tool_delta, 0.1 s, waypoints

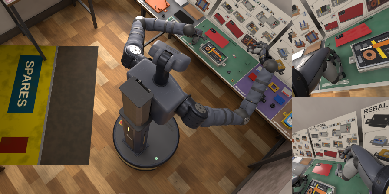R 666 1202 866, -54 56 63, 76 0 65, 10, tips 18 29 106, 18 65 108, 7 44 74, -10 40 66, -22 39 59. L 391 1363 1004, 11 99 -9, -59 -1 -81, 7, tips 17 -31 106, 18 -62 108, 7 -44 66, -10 -41 60, -21 -41 54. Base. Camera 2164, 3 92 40, 100 -4 0

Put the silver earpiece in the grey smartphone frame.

R500499500500500500499t500500500i500500500m500500499r500501500l500500500 L511502446500500500498t500500500i500503499m500499500r500500500l500500500 B500500499
